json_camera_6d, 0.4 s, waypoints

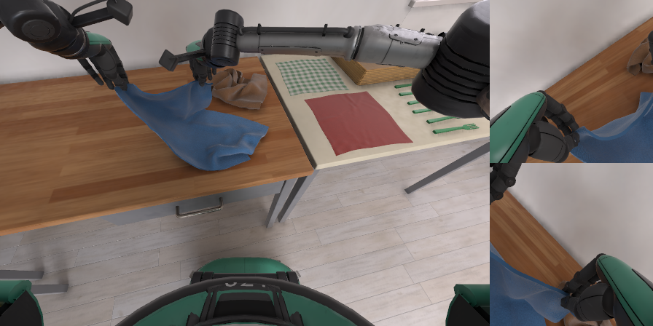R -123 -234 504, -15 30 94, -49 -85 19, 0, tips 17 41 125, 23 52 126, 5 50 124, -13 47 122, -27 49 109. L -289 -187 424, -3 47 88, 33 84 -43, 0, tips 15 -43 122, 19 -59 125, 4 -57 125, -13 -52 122, -28 -54 109. Base. Head 0 49. Camera 1266, 0 -55 -84
{"right": {"position": [-0.123, -0.234, 0.504], "rotation": [-0.860, 0.431, -0.274, -0.488, -0.852, 0.190], "gripper": 0.000, "thumb": [0.017, 0.041, 0.125], "index": [0.023, 0.052, 0.126], "middle": [0.005, 0.050, 0.124], "ring": [-0.013, 0.047, 0.122], "little": [-0.027, 0.049, 0.109]}, "left": {"position": [-0.289, -0.187, 0.424], "rotation": [0.944, -0.279, 0.177, 0.329, 0.839, -0.434], "gripper": 0.000, "thumb": [0.015, -0.043, 0.122], "index": [0.019, -0.059, 0.125], "middle": [0.004, -0.057, 0.125], "ring": [-0.013, -0.052, 0.122], "little": [-0.028, -0.054, 0.109]}, "base": [0.000, 0.000, 0.000], "head": [-0.001, 0.850]}

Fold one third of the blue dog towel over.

{"right": {"position": [-0.091, -0.252, 0.459], "rotation": [-0.838, 0.459, -0.295, -0.520, -0.836, 0.177], "gripper": 0.000, "thumb": [0.020, 0.076, 0.106], "index": [0.019, 0.031, 0.116], "middle": [0.005, 0.042, 0.120], "ring": [-0.013, 0.047, 0.122], "little": [-0.028, 0.050, 0.109]}, "left": {"position": [-0.267, -0.210, 0.399], "rotation": [0.983, -0.152, 0.100, 0.180, 0.894, -0.410], "gripper": 0.000, "thumb": [0.019, -0.068, 0.109], "index": [0.020, -0.040, 0.118], "middle": [0.004, -0.049, 0.121], "ring": [-0.013, -0.052, 0.122], "little": [-0.028, -0.054, 0.109]}, "base": [0.000, 0.000, 0.000], "head": [-0.003, 0.848]}
